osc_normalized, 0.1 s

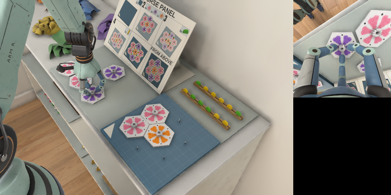R 348 286 43, 0 1 -100, 85 53 0, 29, tips 0 -23 146, 20 12 146, -19 11 147. Base. Camera 74 -425 776, 41 54 -73, 79 -61 -1

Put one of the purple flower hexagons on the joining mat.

[0.000, 0.001, -0.027, 0.000, 0.000, 0.000, 0.59, 0.000, 0.000, 0.000, 0.000, 0.000, 0.000, 0.000, 0.000, 0.000, 0.000, 0.000, 0.000]
